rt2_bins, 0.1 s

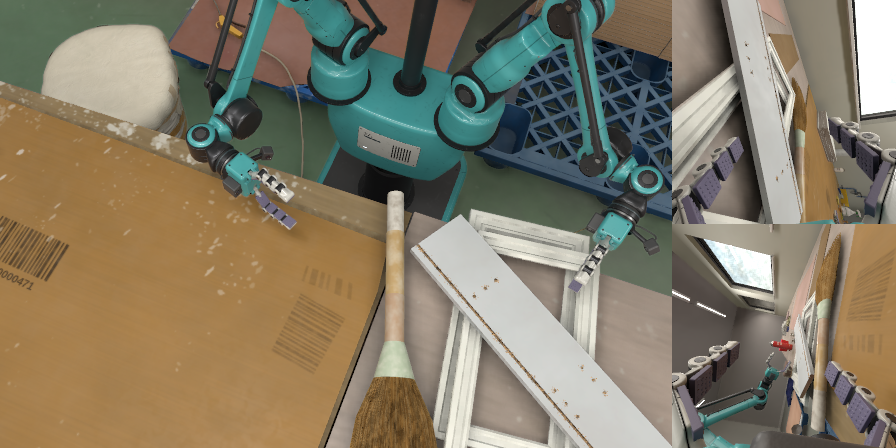R 530 -83 175, 30 95 0, 0 0 -100, 116. L 436 505 125, 92 -22 -33, 29 -17 94, 116. Camera 1029 192 1320, -40 -14 -90, -38 92 2

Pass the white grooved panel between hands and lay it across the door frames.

1 128 128 128 128 128 128 0 128 128 128 128 128 128 0
